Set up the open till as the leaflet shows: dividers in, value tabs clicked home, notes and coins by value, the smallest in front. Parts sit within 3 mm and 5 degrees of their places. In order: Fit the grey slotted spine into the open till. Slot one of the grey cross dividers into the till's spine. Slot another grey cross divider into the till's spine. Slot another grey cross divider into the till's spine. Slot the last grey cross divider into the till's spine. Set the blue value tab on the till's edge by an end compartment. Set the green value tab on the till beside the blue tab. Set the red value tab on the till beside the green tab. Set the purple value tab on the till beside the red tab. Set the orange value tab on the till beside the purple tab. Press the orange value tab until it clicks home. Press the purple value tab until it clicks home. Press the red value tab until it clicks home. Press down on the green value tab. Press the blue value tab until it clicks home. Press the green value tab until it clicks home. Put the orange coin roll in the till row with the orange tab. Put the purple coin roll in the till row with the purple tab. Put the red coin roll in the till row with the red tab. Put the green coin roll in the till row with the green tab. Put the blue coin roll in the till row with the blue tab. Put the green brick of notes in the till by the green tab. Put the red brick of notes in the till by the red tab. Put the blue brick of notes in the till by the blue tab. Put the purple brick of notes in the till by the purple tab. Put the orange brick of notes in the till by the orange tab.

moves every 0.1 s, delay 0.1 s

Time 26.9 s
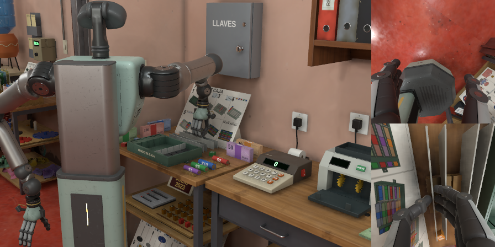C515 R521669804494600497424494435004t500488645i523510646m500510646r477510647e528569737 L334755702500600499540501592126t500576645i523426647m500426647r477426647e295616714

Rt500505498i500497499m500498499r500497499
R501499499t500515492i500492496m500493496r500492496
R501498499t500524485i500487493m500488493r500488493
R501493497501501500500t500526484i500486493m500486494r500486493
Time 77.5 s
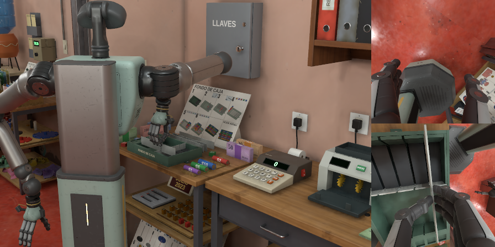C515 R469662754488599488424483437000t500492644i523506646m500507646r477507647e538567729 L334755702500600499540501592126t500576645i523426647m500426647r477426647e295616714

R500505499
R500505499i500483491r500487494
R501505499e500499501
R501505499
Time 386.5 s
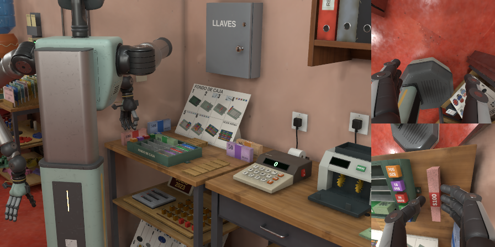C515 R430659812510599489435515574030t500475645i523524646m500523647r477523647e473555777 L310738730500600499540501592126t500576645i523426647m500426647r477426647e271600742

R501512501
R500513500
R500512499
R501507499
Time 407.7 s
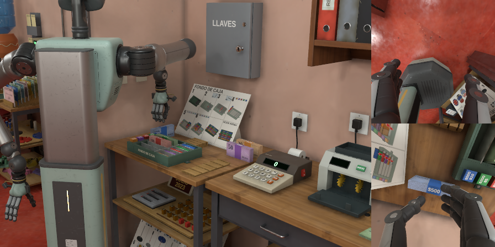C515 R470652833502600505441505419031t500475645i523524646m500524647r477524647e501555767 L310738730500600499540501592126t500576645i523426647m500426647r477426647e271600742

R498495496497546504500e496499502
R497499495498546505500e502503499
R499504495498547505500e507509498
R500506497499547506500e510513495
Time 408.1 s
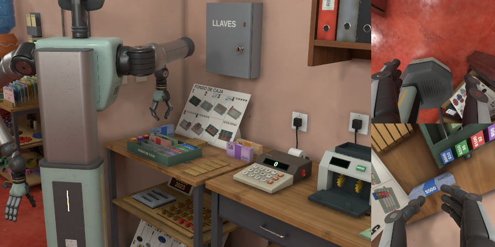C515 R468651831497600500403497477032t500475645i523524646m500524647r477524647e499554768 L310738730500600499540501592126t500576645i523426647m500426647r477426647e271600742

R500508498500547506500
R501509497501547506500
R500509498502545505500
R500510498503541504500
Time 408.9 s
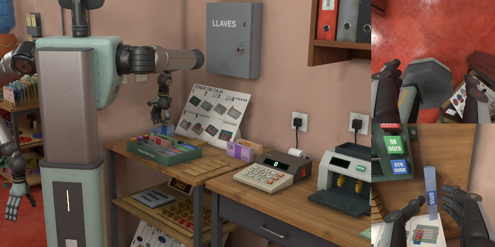C515 R468659831489599512435484574032t500475645i523524646m500524647r477524647e510566761 L310738730500600499540501592126t500576645i523426647m500426647r477426647e271600742

R500499499500500500500
hold
hold
R501499499
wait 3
R500506499
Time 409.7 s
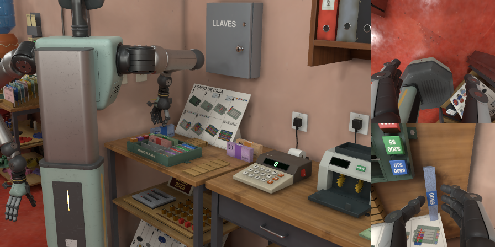C515 R468659831489599512435484574032t500475645i523524646m500524647r477524647e510567761 L310738730500600499540501592126t500576645i523426647m500426647r477426647e271600742

R499513499
R499515498500501500500
R501512499
R501507498
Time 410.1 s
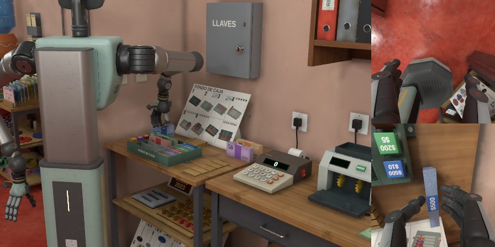C515 R468664831490599512436484575032t500475645i523524646m500524647r477524647e509569761 L310738730500600499540501592126t500576645i523426647m500426647r477426647e271600742

hold
R500499499
hold
Rt500502500i500499500m500498500r500498500
Rt500505500i500496500m500495500r500495500
R501500499i500492500m500495500r500495500
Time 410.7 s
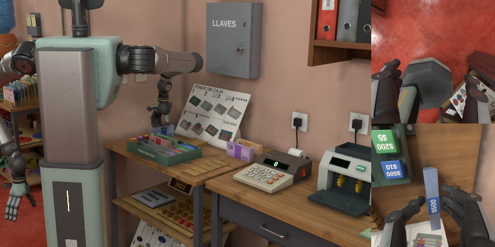C515 R468665831490599512436484575031t500475645i523524646m500524647r477524647e509570761 L310738730500600499540501592126t500576645i523426647m500426647r477426647e271600742

Rt500505500i500496500m500495500r500495500
Rt500505500i500496500m500495500r500495500
Rt500499500i500501500m500495500r500495500
Rt500510496i500495498m500495498r500495498
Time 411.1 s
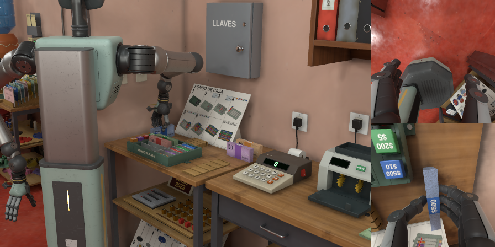C515 R468665831490599512436484575021t500479645i523519646m500518647r477518647e509570761 L310738730500600499540501592126t500576645i523426647m500426647r477426647e271600742

Rt500520491i500490497m500491496r500490496
Rt500527487i500487496m500488495r500487495
Rt500526487m500487495r500487495
Rt500526487i500487495m500486494r500486494
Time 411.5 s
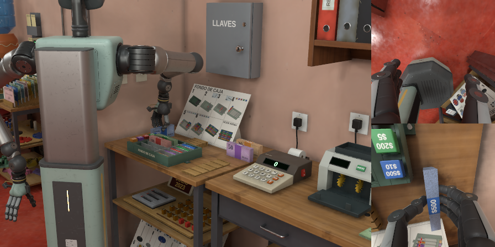C515 R468666831490599512436484575018t500481644i523517646m500517646r477517646e509570761 L310738730500600499540501592126t500576645i523426647m500426647r477426647e271600742

Ri500486495
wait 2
R500497499
R500492499501498500500
R500484499501495500500e502488501
R501470498501488500500
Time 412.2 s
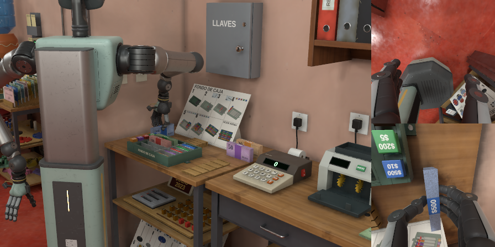C515 R468664831489599512434484573018t500481644i523517646m500517646r477517646e509570761 L310738730500600499540501592126t500576645i523426647m500426647r477426647e271600742

R502459497501480501500
R503457495501475502500
R505462491500473501500
R508473484500475501500
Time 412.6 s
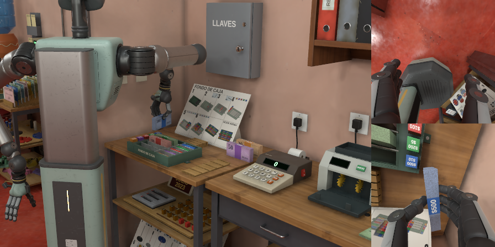C515 R469647829484598509415482549018t500481644i523517646m500517646r477517646e513561759 L310738730500600499540501592126t500576645i523426647m500426647r477426647e271600742

R511484475500477502500
R518493462500472502500
R523497452500466502500e527491472
R525499446500461503500e525484470
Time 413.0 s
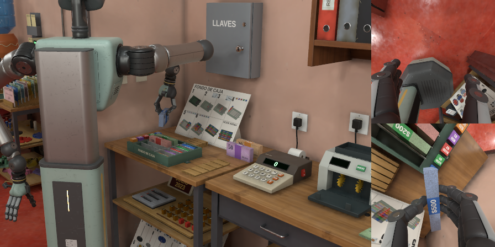C515 R473642819480598504403480517018t500481644i523517646m500517646r477517646e520555752 L310738730500600499540501592126t500576645i523426647m500426647r477426647e271600742

R525499446499461503500e522485471
R523500449499465503500e517491474
R520502455499469502500e512489479
R514512467499474501500e505493491
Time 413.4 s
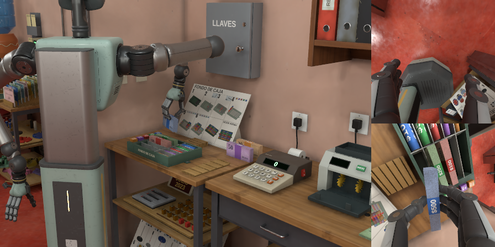C515 R485642793478597490413476457018t500481644i523517646m500517646r477517646e530550738 L310738730500600499540501592126t500576645i523426647m500426647r477426647e271600742

R508521481499480501500
R504521491499487501500
R501515497499494500500
R500507498
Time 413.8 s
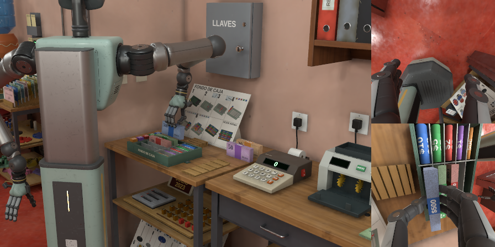C515 R488650786480597483427474436018t500481644i523517646m500517646r477517646e532550737 L310738730500600499540501592126t500576645i523426647m500426647r477426647e271600742

hold
hold
hold
hold
R500499500
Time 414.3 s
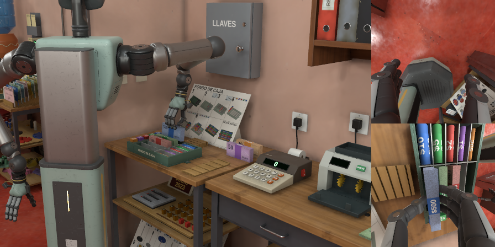C515 R488651786481597483427474436018t500481644i523517646m500517646r477517646e531551737 L310738730500600499540501592126t500576645i523426647m500426647r477426647e271600742

hold
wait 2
R499501499501500500500
R499503500501501499500
R500504500501501498500
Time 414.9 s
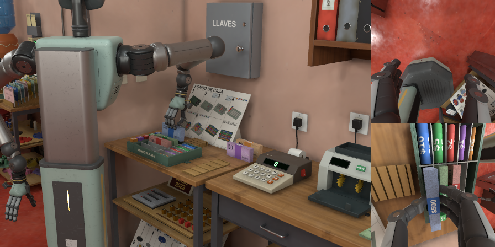C515 R488652786481597483427475436018t500481644i523517646m500517646r477517646e531551737 L310738730500600499540501592126t500576645i523426647m500426647r477426647e271600742

R500504500
R500504499
R500504499
R500504499
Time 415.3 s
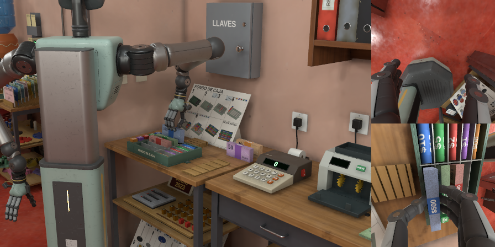C515 R488654787483597484426477436018t500481644i523517646m500517646r477517646e531552738 L310738730500600499540501592126t500576645i523426647m500426647r477426647e271600742

R500504499
R500504500
R500505499
R500505499
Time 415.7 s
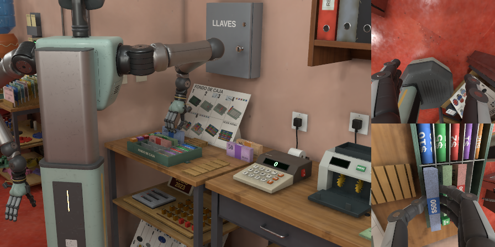C515 R488656787483597484426477437018t500481644i523517646m500517646r477517646e530553739 L310738730500600499540501592126t500576645i523426647m500426647r477426647e271600742

R500504499
R500503499
R500504499
R500504499
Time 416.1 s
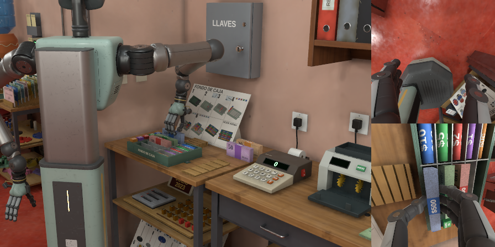C515 R488659787483597484426477437018t500481644i523517646m500517646r477517646e530554739 L310738730500600499540501592126t500576645i523426647m500426647r477426647e271600742

R500504499
R500504499
R500504499
R500504499
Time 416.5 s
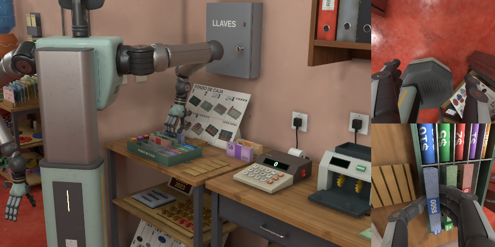C515 R488661787483597484426477437018t500481644i523517646m500517646r477517646e530555740 L310738730500600499540501592126t500576645i523426647m500426647r477426647e271600742

R500504499
R500504499
R500504499
R501502499
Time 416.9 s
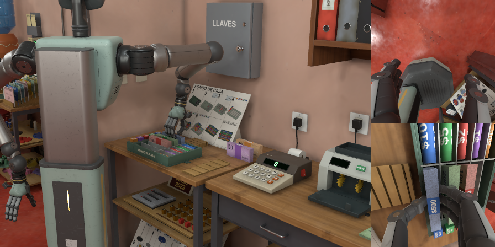C515 R488664787483597484426476436018t500481644i523517646m500517646r477517646e530557740 L310738730500600499540501592126t500576645i523426647m500426647r477426647e271600742

R500499499t500525488i500485494m500486495r500486495
R500499499
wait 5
R501501499t500519492i500489496m500490496r500489496
Rt500507498i500496499m500496499r500496499
Rt500499500i500500501m500501500r500501500
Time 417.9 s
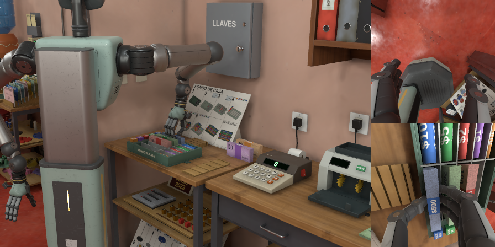C515 R488664787483597484426477436018t500481644i523517646m500517646r477517646e529557740 L310738730500600499540501592126t500576645i523426647m500426647r477426647e271600742

Ri500501500
Rt500499500
Rt500499500i500500499m500501500r500501500
R500499499t500499500i500501500
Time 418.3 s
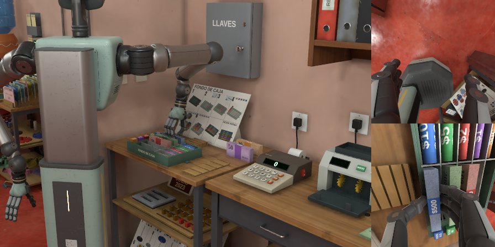C515 R488664787483597484426477436022t500479644i523519646m500519646r477519646e529557740 L310738730500600499540501592126t500576645i523426647m500426647r477426647e271600742

R500496499t500499500i500501500
R500492499
R500490499
R500491499
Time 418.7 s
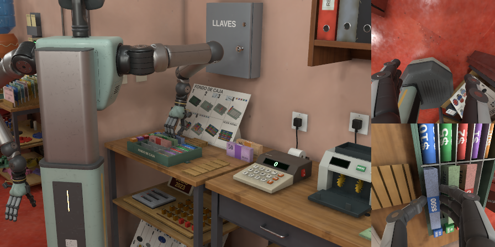C515 R488662787483597484426477437024t500478644i523520646m500520646r477520646e530556740 L310738730500600499540501592126t500576645i523426647m500426647r477426647e271600742

R500494499t500501500
Rt500500499m500501500r500501500
Rt500499500i500501500
Rm500502500
Rt500498501i500501500r500501500
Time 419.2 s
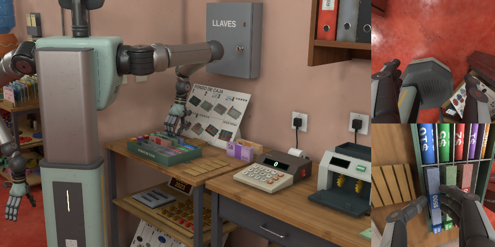C515 R488660787483597484426477437024t500478644i523520646m500521647r477521647e530555739 L310738730500600499540501592126t500576645i523426647m500426647r477426647e271600742

hold
Ri500501500
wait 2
R508491499t500498500i500502500m500502500r500502500
R519483499
R536481499
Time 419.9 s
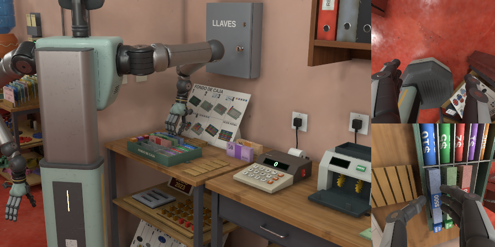C515 R490658787483597484426477436029t500476645i523523646m500523647r477522647e531555739 L310738730500600499540501592126t500576645i523426647m500426647r477426647e271600742

R548483499
R544487499
R531492499
R515496499
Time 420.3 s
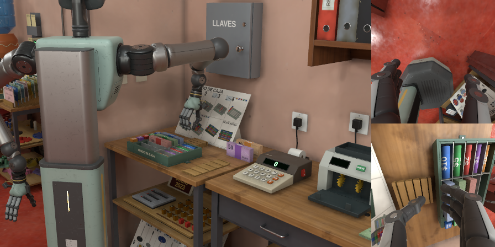C515 R508652786482597484426476437031t500475645i523523646m500524647r477523647e534552732 L310738730500600499540501592126t500576645i523426647m500426647r477426647e271600742

R504498500
R500499499
hold
B499499500
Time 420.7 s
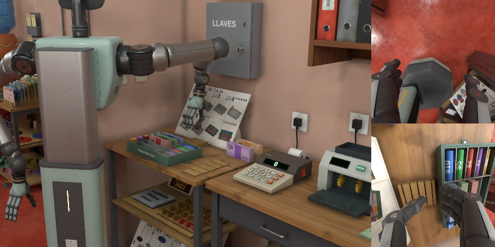C515 R511651786482597484426476436031t500475645i523524646m500524647r477523647e535551731 L310738730500600499540501592126t500576645i523426647m500426647r477426647e271600742

B495494500
B487484500
B478474500
B470465500
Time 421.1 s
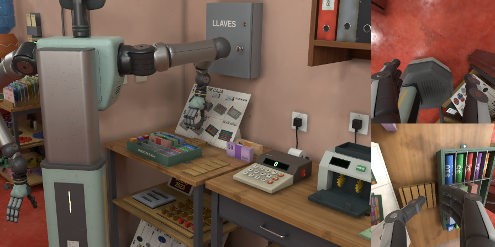C515 R514651783483597484426477437031t500475645i523524646m500524647r477523647e538551728 L313739726501600499540501592126t500576645i523426647m500426647r477426647e274600739

B464458500
B461455500
B462455500
B466460500
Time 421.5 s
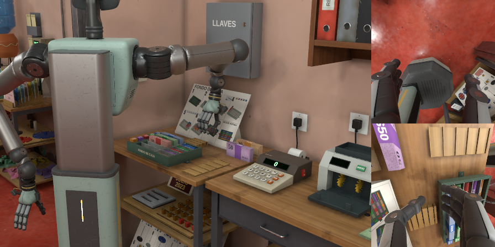C515 R531651763482597484426477436031t500475645i523524646m500524647r477523647e553551710 L330738707500600499540501592126t500576645i523426647m500426647r477426647e289600722

B471466500
B478475500
B487485500
hold
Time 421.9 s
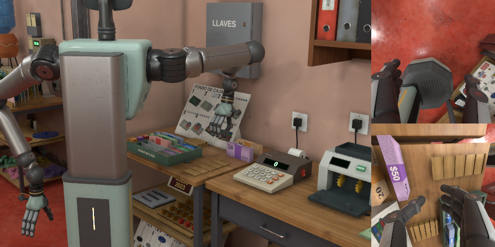C515 R543651749482597484426476436031t500475645i523524646m500524647r477523647e565551696 L342738693500600499540501592126t500576645i523426647m500426647r477426647e302600707

hold
hold
hold
hold
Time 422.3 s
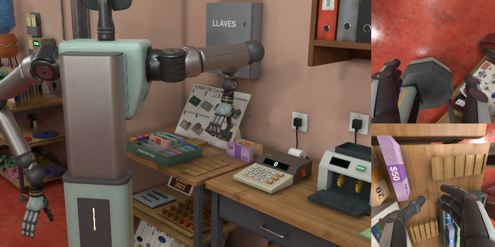C515 R542651750483597484426476436031t500475645i523524646m500524647r477523647e566551695 L341738694500600499540501592126t500576645i523426647m500426647r477426647e303600706

hold
hold
hold
hold
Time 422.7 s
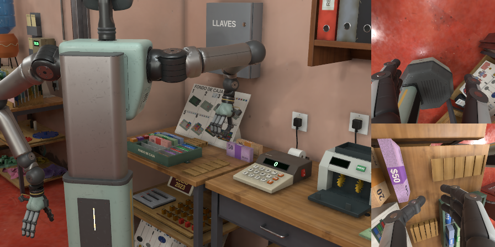C515 R543651749482597484426477437031t500475645i523524646m500524647r477523647e567551694 L342738693500600499540501592126t500576645i523426647m500426647r477426647e303600705

hold
R510501499
R521502499501500499500
R533505498503499497500
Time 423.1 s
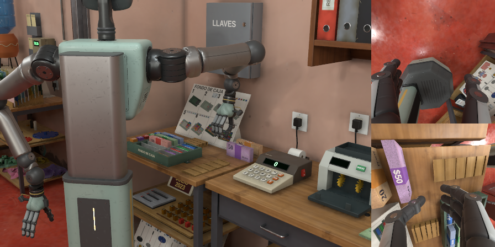C515 R545652750483597484426477436031t500475645i523524646m500524647r477523647e567552694 L341738693500600499540501592126t500576645i523426647m500426647r477426647e303600705

R542508499505498496500
R542510499504498497500
R535511499502499498500
R521511499501500498500
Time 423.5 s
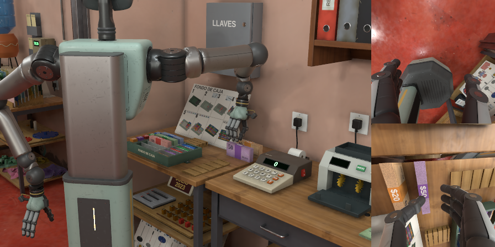C515 R561655749487598489427483434031t500475645i523524646m500524647r477523647e568553690 L342738693500600499540501592126t500576645i523426647m500426647r477426647e303600705

R508509500
R502505500
hold
hold
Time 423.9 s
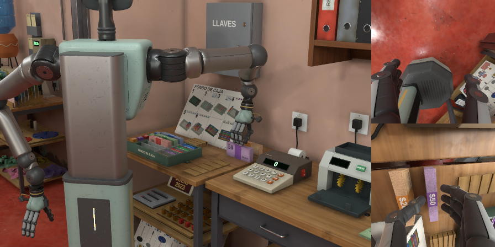C515 R567659750488599489427484434031t500475645i523524646m500524647r477523647e568555691 L342738693500600499540501592126t500576645i523426647m500426647r477426647e303600705

hold
hold
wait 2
R499505499500501500500
R499511498500502500500
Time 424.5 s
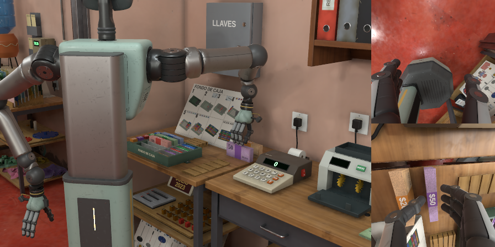C515 R567659750489599490427485434031t500475645i523524646m500524647r477523647e568555691 L342738693500600499540501592126t500576645i523426647m500426647r477426647e303600705

R499514498
R500511499
R500506499
hold
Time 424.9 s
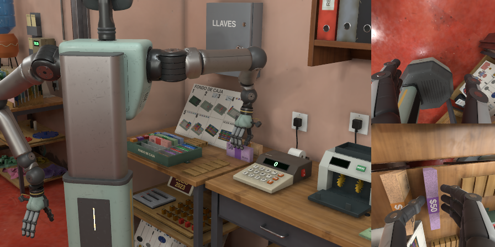C515 R567665749488599489426484435031t500475645i523524646m500524647r477523647e568557692 L342738693500600499540501592126t500576645i523426647m500426647r477426647e303600705

hold
R498499499t500502500i500499500m500498500r500498500
R496499499t500505500i500495500m500495500r500495500
Ri500492500
Rt500500501i500496500m500495500r500495500
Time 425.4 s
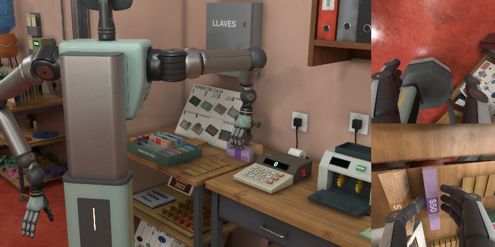C515 R566665749488599490425484435030t500476645i523523646m500523647r477523647e568558692 L342738693500600499540501592126t500576645i523426647m500426647r477426647e303600705

Rt500498500i500496500m500495500r500495500
Ri500501500m500495500r500495500
Rt500507498i500498499m500498499r500498499
R500498499t500519493i500493497m500494497r500494497
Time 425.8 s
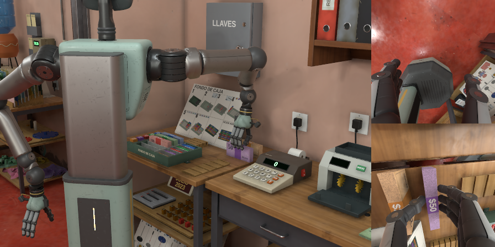C515 R566665749488599490425484435023t500476645i523517646m500516647r477516647e568558692 L342738693500600499540501592126t500576645i523426647m500426647r477426647e303600705

R501493499500499500500t500529487i500487495m500489495r500489495e498494502
R502485500500497500500t500528486i500486495m500486494r500487494
R500471500501492500500t500526487r500486494
R496458500500486501500t500526488i500486495
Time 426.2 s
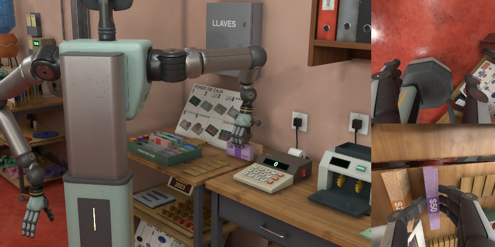C515 R566662749489599489427484434018t500480644i523517646m500516646r477516646e568556692 L342738693500600499540501592126t500576645i523426647m500426647r477426647e303600705

R488448501499479501500r500486495
R481445503499473500500
R472447505499468500500e489467511
R464452506499464501500e482458517
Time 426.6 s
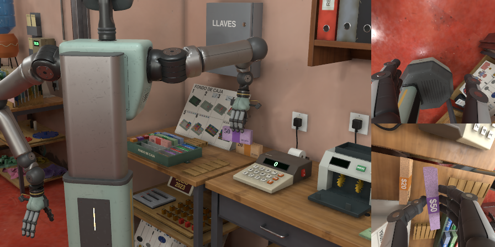C515 R562642750492599486450484415018t500480644i523517646m500516646r477516646e567546691 L342738693500600499540501592126t500576645i523426647m500426647r477426647e303600705

R457458507498459500500e476458522
R451466508498456500500e471461525
R447474508498456500500e468465526
R445481508498458500500e467472526
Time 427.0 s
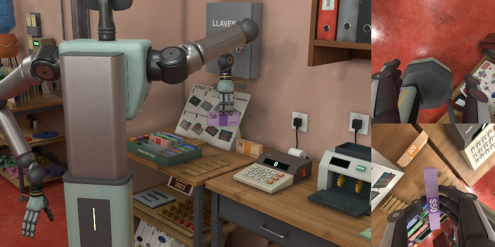C515 R547625753500598482500482402018t500480644i523516646m500516646r477516646e558529699 L342738693500600499540501592126t500576645i523426647m500426647r477426647e303600705

R443487508498459500500e466479527
R442492509499461500500e464484527
R441496509499463500500e462487527
R442499509499465500500e460490526
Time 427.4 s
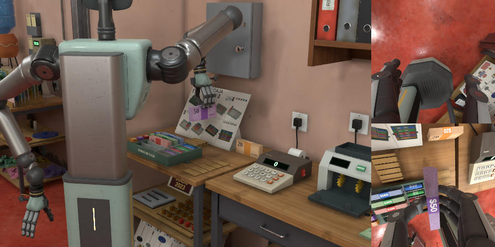C515 R519618758514598485565479427018t500480644i523516646m500516646r477516646e543518710 L341738693500600499540501592126t500576645i523426647m500426647r477426647e303600705

R443502509500464499500
R442504508500462499500
R443508508500459500500
R445513508500458500500
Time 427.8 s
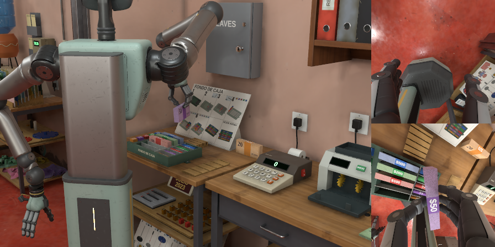C515 R496619762522597492591477466018t500480644i523516646m500516646r477516646e525515721 L341738693500600499540501592126t500576645i523426647m500426647r477426647e303600705

R449519507500460499500
R453525507500463499500
R459534506500468500500
R468541505501473500500
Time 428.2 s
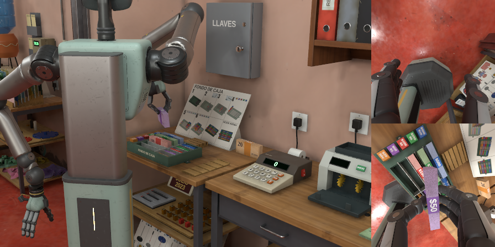C515 R469628767524597508591475532018t500480644i523516646m500516646r477516646e506517730 L341738693500600499540501592126t500576645i523426647m500426647r477426647e303600705

R479543503501478500500
R490539501501484501500
R498528499501491501500
R502517499501496500500
